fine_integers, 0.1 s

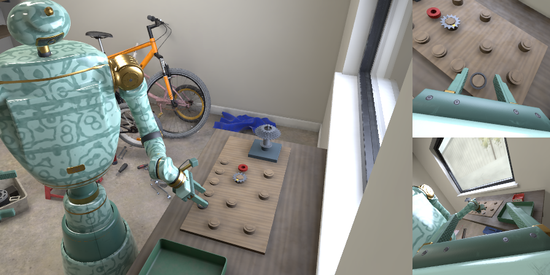R 401 -153 351, 7 99 -7, 98 -9 -19, 110. L 343 394 61, 18 65 -74, 95 -31 -4, 57. Base. Camera 1153 25 919, -75 35 -56, 43 90 0
40140,-15344,35143,-14000,-10668,-10900,11000,34257,39447,6113,-20891,-14897,-7714,5707,0,0,0

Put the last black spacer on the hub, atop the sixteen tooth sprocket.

40127,-15310,35152,-14000,-10673,-10902,11000,34108,39477,4577,-20975,-14994,-7692,5707,4,-6,0
